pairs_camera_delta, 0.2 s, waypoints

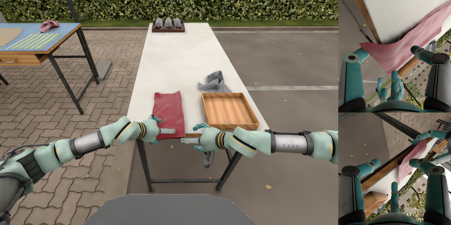R 97 110 666, -53 10 84, -48 -85 -20, 73, tips 0 -45 147, 39 22 147, -39 22 147. L -27 81 718, 52 9 85, -39 -86 33, 81, tips 0 48 146, 43 -25 147, -42 -24 147. Base. Head 0 45. Camera 1397, 0 -71 -71

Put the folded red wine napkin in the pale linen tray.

R: position x=+0 y=-1 z=+0 grip=+1 thumb thumb_x=+0 thumb_y=+0 thumb_z=+0 index index_x=+0 index_y=+0 index_z=+0 middle middle_x=+0 middle_y=+0 middle_z=+0 | L: position x=-2 y=+1 z=-3 grip=-8 thumb thumb_x=+0 thumb_y=-4 thumb_z=+0 index index_x=-6 index_y=+4 index_z=-1 middle middle_x=+6 middle_y=+3 middle_z=-1 | base forward=+0 left=+0 turn_left=+0.0 | head pan=+0.1 tilt=+0.0
